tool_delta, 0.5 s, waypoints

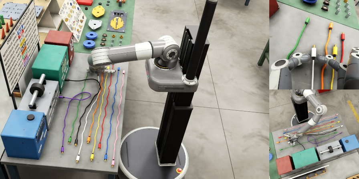R -147 1472 1801, -1 74 67, 98 -14 17, 18, tips 0 -23 158, 30 121 160, 0 18 160, -30 124 158. Base. Camera 1490, 6 67 74, 100 -9 0

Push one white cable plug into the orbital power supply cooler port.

R495499514500500500482t500504498i500504496m500492498r500501499 B500500500
